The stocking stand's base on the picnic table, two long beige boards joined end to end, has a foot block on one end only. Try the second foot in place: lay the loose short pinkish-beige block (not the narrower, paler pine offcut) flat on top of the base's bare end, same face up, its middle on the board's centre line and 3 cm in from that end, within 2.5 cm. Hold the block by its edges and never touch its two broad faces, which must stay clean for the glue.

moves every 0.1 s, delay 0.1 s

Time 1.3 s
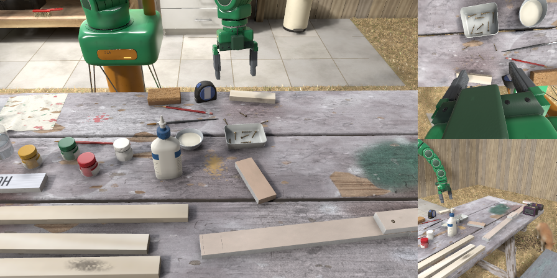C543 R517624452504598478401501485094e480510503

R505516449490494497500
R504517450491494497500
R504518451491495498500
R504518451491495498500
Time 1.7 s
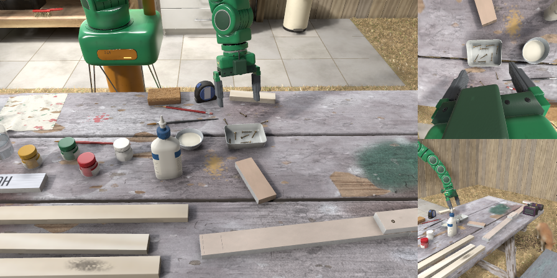C543 R518632430509594468403502477094e481520490

R504520452491495497500
R505521451491495497500
R506519454491495498500
R505520458492495498500
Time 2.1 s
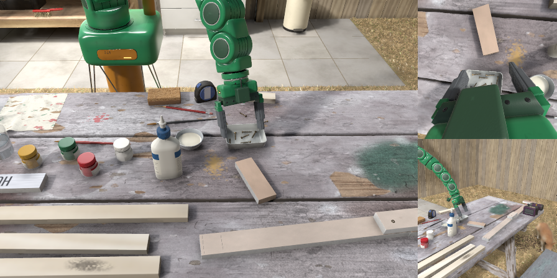C543 R520641409515589457405501469094e481533478

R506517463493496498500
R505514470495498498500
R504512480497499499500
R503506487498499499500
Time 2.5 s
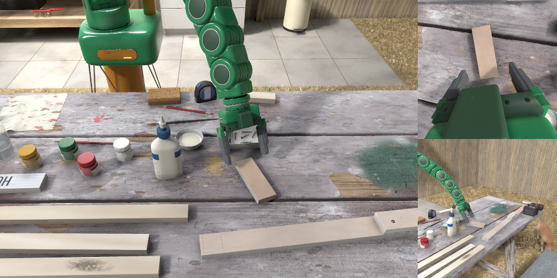C543 R522649394518586452406500465094e481545468

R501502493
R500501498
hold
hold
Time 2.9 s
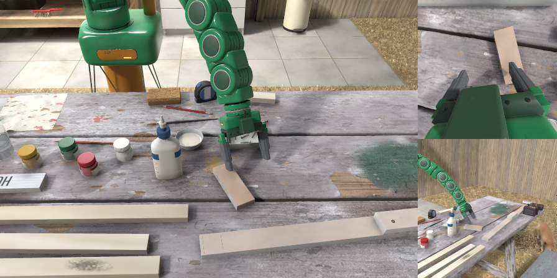C543 R522650391519585451407500464094e480548465

R496499498
R490498496500499500500
R483497494500497500500
R478496492500497500500
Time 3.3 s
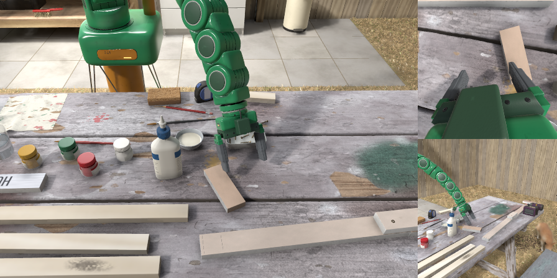C543 R519650390520585451407500463094e479547465

R477497490499497500500
R480500491499497500500
R486501495
R491501498
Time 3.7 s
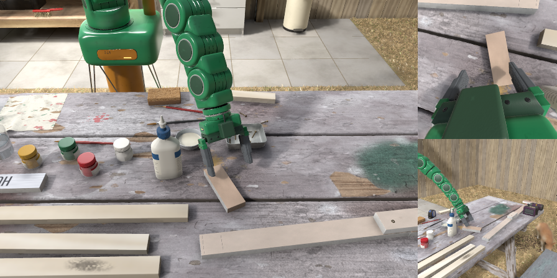C543 R511649387522585451409500459094e471545460

R496501499
hold
hold
hold
R498498497500499500490
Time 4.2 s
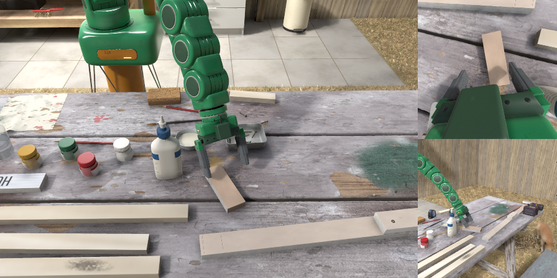C543 R509650386522585451409500459094e469545459

R496496493499499500500
R493497489497500499500
R491499487497500498500
R494501490498500499500
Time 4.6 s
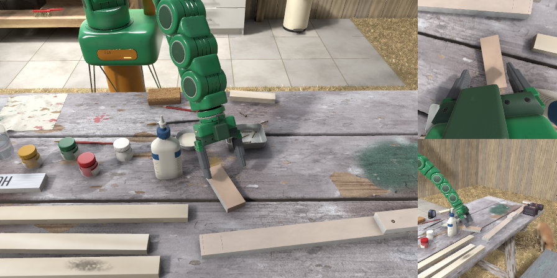C543 R507649383523583450409500458084e467545458

R497502494498500499500
R498501497
hold
hold
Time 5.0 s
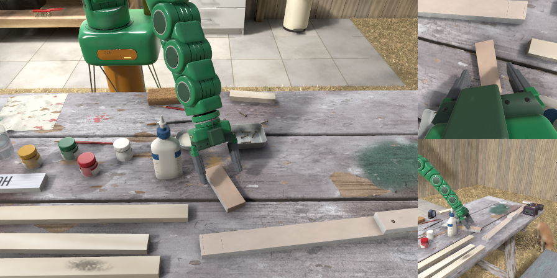C543 R505650380524582448409500458084e465546456

hold
R501504498
R503509495
R503511493
R503512493
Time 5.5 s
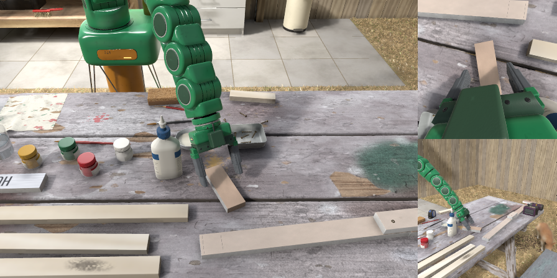C543 R505651379524582448409500458084e465548455

R503510494
R502505496
R501501498
hold
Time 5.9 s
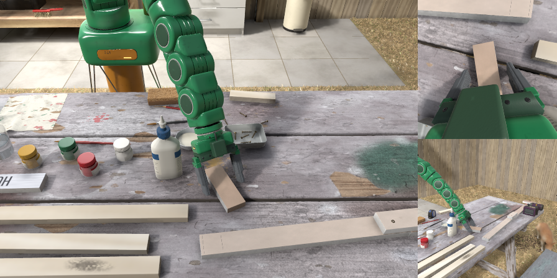C543 R507656377524582448409500458084e466553453

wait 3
R500499500
hold
R500499500
hold
hold
R500499500500500500460
R500499500500500500460
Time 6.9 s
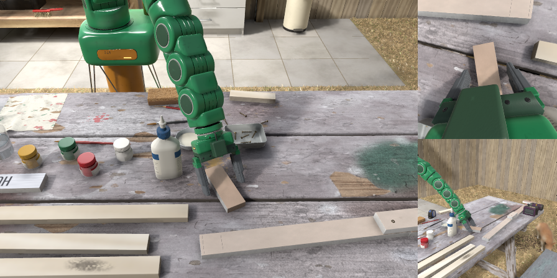C543 R507655376524582448409500458084e466553453

R500500500500500500460
R500500500500500500471
hold
hold
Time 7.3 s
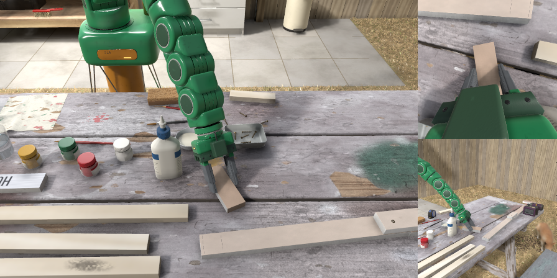C543 R507655376524582448409500458048e466553453

R500498499
R500493498500501500500
R499486494500502500500
R496478483500505500500
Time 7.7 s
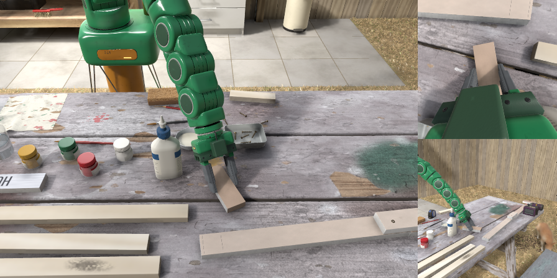C543 R507654376524582448409500459048e466552453

R494475471500508500500
R492480461500510500500
R492485454500511500500
R491493456499510500500
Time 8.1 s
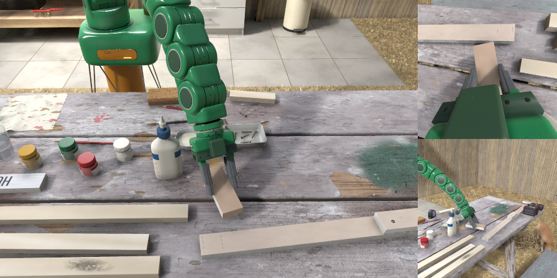C543 R504645364518582446405500469048e465551449

R492500461499509500500e505530483
R493502464499508500500e505533484
R493508470499507501500e502536485
R496510476499505500500
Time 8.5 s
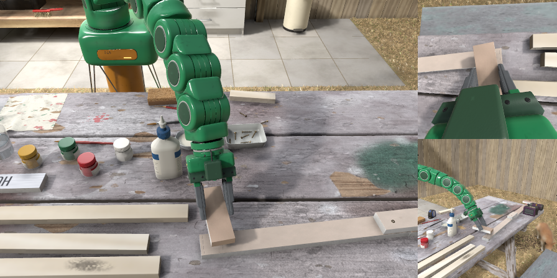C543 R500643346510582444402500483048e466564440

R497509481499504500500
R497510488
R499505493
R499504498
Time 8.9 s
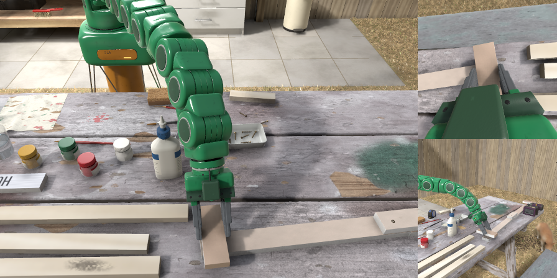C543 R499647337507582443401500489048e466578436

hold
hold
hold
R500503500
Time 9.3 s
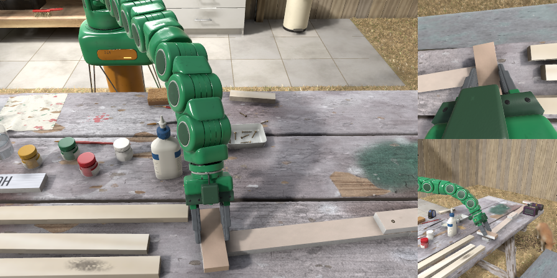C543 R499648337507582443401500488048e466580435

R500507500
R500507500
R500504500
hold
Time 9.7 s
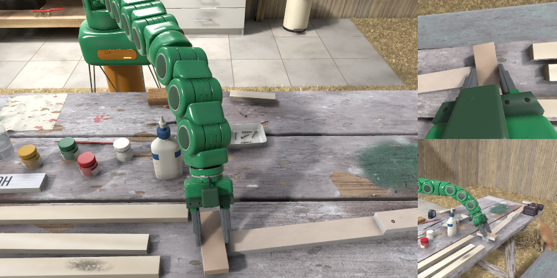C543 R499651337507582443401500488048e466582435

R500500500
hold
hold
R500500500500500500540
R500500500500500500540
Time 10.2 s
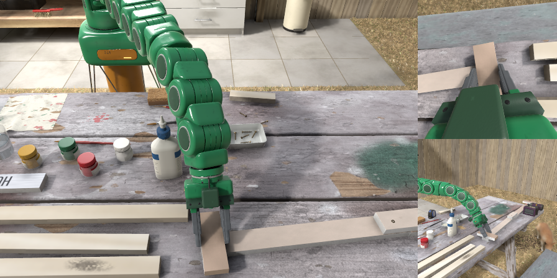C543 R499651337507582443401500488048e466582435

R500500500500500500540
R500499500500500500531
hold
hold
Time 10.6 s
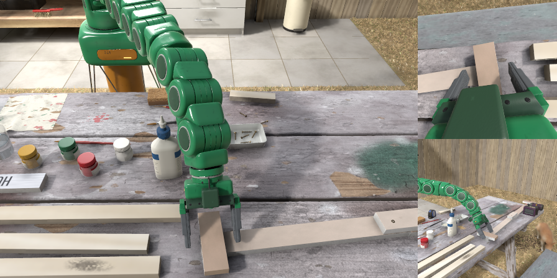C543 R499651337507582443401500488094e466582435

R500498500
R500493501
R499484504
R499474507
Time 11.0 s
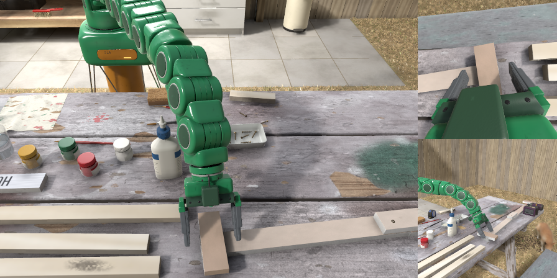C543 R499649337507582443401500488094e466581435

R499468511
R498465515
R498466517
R498469516
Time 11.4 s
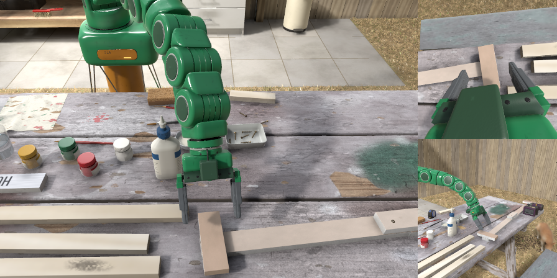C543 R498635343507582442401500488094e466563439

R498477514
R499481509
R500491506
hold
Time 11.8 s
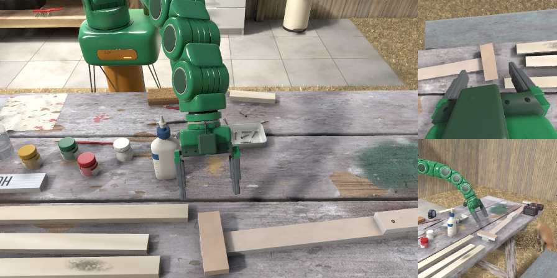C543 R498625348507582443401500488094e465550444

hold
hold
hold
hold
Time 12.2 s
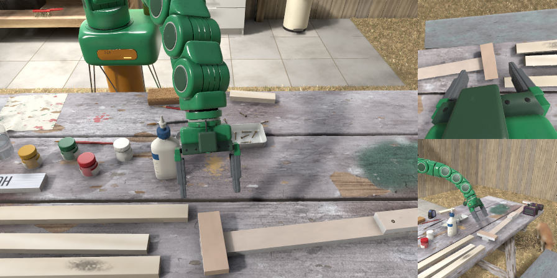C543 R498625348507582443401500488094e465549444

hold
hold
hold
hold
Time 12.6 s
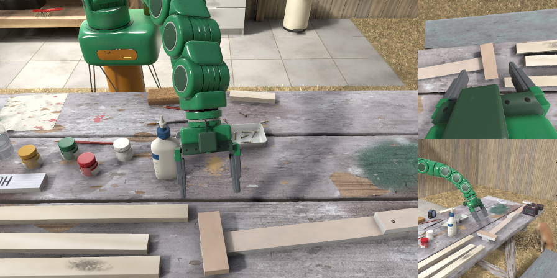C543 R498625348507582443401500488094e465549444

done
